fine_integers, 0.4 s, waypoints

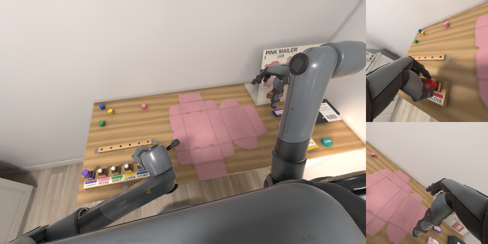R 436 -382 321, 0 0 -100, 100 0 0, 96, tips 17 -13 122, 29 106 123, 6 107 125, -18 107 121. L 361 70 89, -7 -7 -100, -74 -66 10, 12, tips 17 -26 123, 25 -65 125, 6 -44 75, -13 -40 67. Base. Camera 119 -16 711, 54 -12 -83, -21 -98 0
43577,-38233,32060,-22214,-22212,0,9600,1686,-1269,12194,2906,10595,12350,560,10699,12461,-1797,10678,12108,36077,6964,8901,27875,-12443,-573,1190,1671,-2612,12342,2515,-6527,12545,560,-4376,7488,-1311,-4037,6681,0,0,0

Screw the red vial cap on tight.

43661,-38191,32045,-22214,-22213,3,9600,1682,-1267,12195,2905,10593,12350,560,10697,12462,-1797,10676,12109,36077,6964,8901,27869,-12542,-590,0,1861,-4555,11742,2308,-4541,11784,560,-4376,7188,-1311,-4037,6381,-5,1,-7
